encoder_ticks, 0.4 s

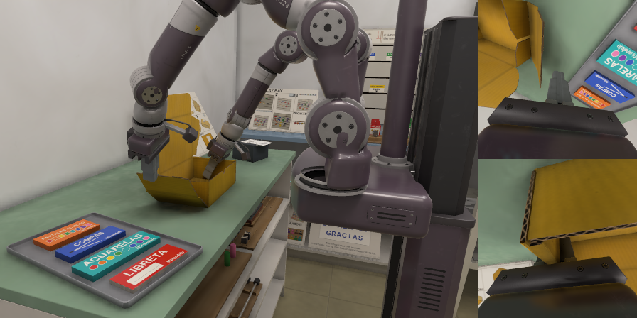R joints 7 -3 80 73 54 4 -61, 483 -226 823, 47 0 -88, -2 100 -1, 13. L joints 7 10 32 101 42 32 -39, 464 159 928, 24 -33 -91, -1 94 -34, 0. Torso joints 652. Base. Camera 33 815 1161, 30 -92 -24, -95 -32 2
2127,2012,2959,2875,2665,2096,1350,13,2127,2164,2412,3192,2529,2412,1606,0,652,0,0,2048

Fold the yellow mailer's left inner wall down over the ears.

2125,1986,3019,2829,2679,2095,1342,0,2019,2205,2498,3155,2673,2306,1543,0,652,0,0,2048
